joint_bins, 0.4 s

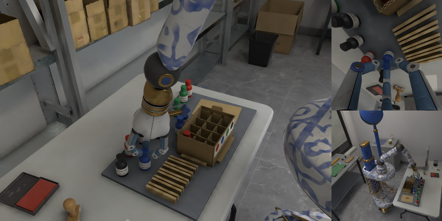R joints -29 48 1 108 -26 11 -77, 497 234 641, 23 6 -97, -66 74 -12, 15, tips 0 -16 145, 13 7 145, -13 8 145. Torso joints 411. Base. Camera 90 579 1147, 56 -59 -59, -73 -68 -3

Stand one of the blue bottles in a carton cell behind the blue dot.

141 109 138 138 128 139 121 0 128 128 128 128 128 128 128 128 128 128 128 128 128
